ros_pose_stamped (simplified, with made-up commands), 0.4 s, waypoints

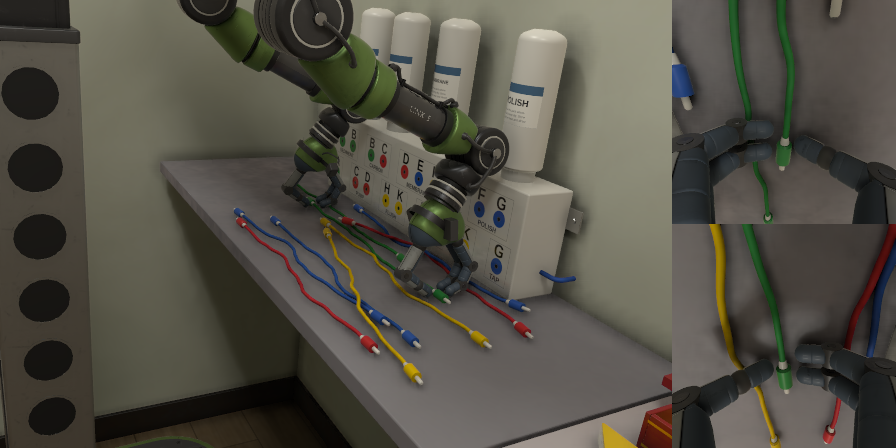R 425 -277 1, 7 -12 -99, 100 -5 7, 19, tips 0 -18 128, 12 18 131, -12 18 131. L 437 168 1, 8 11 -99, -99 11 -7, 18, tips 0 18 128, 12 -18 131, -12 -18 131. Base. Camera -192 -993 436, 48 81 -34, 87 -48 9
right_pose: {position: {x: 0.4253, y: -0.2773, z: 0.0011}, orientation: {x: 0.724, y: 0.686, z: -0.019, w: 0.068}}
right_gripper: {position: 0.0190}
right_thumb: {thumb_x: 0.0000, thumb_y: -0.0179, thumb_z: 0.1280}
right_index: {index_x: 0.0115, index_y: 0.0181, index_z: 0.1305}
right_middle: {middle_x: -0.0115, middle_y: 0.0182, middle_z: 0.1310}
left_pose: {position: {x: 0.4374, y: 0.1677, z: 0.0009}, orientation: {x: -0.665, y: 0.743, z: 0.013, w: 0.069}}
left_gripper: {position: 0.0184}
left_thumb: {thumb_x: 0.0000, thumb_y: 0.0177, thumb_z: 0.1279}
left_index: {index_x: 0.0115, index_y: -0.0179, index_z: 0.1309}
left_middle: {middle_x: -0.0115, middle_y: -0.0179, middle_z: 0.1309}
base: {forward: 0.0000, left: 0.0000, turn_left: 0.000}

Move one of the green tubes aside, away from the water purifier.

right_pose: {position: {x: 0.4253, y: -0.2772, z: -0.0023}, orientation: {x: 0.724, y: 0.686, z: -0.018, w: 0.069}}
right_gripper: {position: 0.0087}
right_thumb: {thumb_x: 0.0000, thumb_y: -0.0129, thumb_z: 0.1295}
right_index: {index_x: 0.0115, index_y: 0.0117, index_z: 0.1308}
right_middle: {middle_x: -0.0115, middle_y: 0.0105, middle_z: 0.1306}
left_pose: {position: {x: 0.4384, y: 0.1686, z: -0.0027}, orientation: {x: -0.665, y: 0.743, z: 0.012, w: 0.071}}
left_gripper: {position: 0.0094}
left_thumb: {thumb_x: 0.0000, thumb_y: 0.0138, thumb_z: 0.1300}
left_index: {index_x: 0.0115, index_y: -0.0111, index_z: 0.1309}
left_middle: {middle_x: -0.0115, middle_y: -0.0111, middle_z: 0.1309}
base: {forward: 0.0000, left: -0.0001, turn_left: 0.000}
